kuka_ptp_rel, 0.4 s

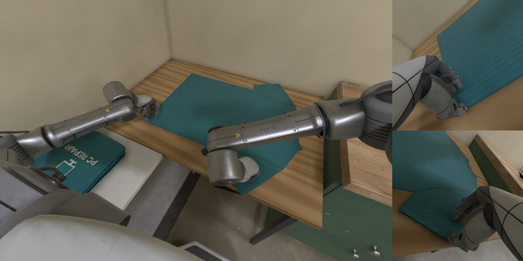R joints 89 15 -99 109 -121 99 -31, 438 15 22, 2 -1 -100, 84 -55 3, 30, tips 15 28 134, 25 74 135, 6 74 135, -11 75 131. L joints 2 66 -15 115 42 -56 34, 557 486 22, 2 0 -100, -100 3 -2, 30, tips 15 -28 134, 25 -74 135, 6 -73 135, -11 -75 131. Torso joints 698. Base. Head 26 49. Camera 125 37 594, 59 28 -75, 43 -90 0

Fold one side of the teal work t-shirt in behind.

R: PTP_REL {A1 -0.16, A2 -0.52, A3 -0.51, A4 -0.23, A5 -0.54, A6 0.30, A7 0.46}
R: GRIP(30.4)
L: PTP_REL {A1 -0.13, A2 -0.52, A3 -0.23, A4 -0.48, A5 -0.76, A6 0.60, A7 -0.19}
L: GRIP(30.2)
